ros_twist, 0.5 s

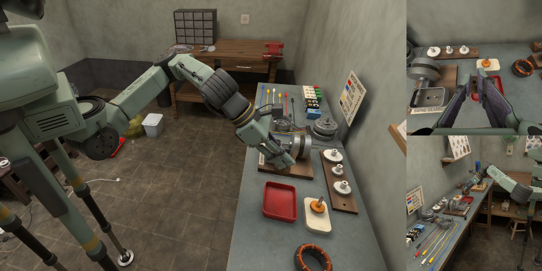R 619 -377 133, 44 -55 -71, -78 -62 0, 12. Base. Camera 243 -603 524, 41 67 -62, 84 -54 -4

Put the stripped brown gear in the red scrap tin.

twist: {linear: {x: -0.047, y: -0.055, z: -0.076}, angular: {x: -0.02, y: -0.01, z: 0.09}}
gripper: {position: 0.000}
cmd_vel: {linear: {x: 0.000, y: 0.000}, angular: {z: 0.000}}
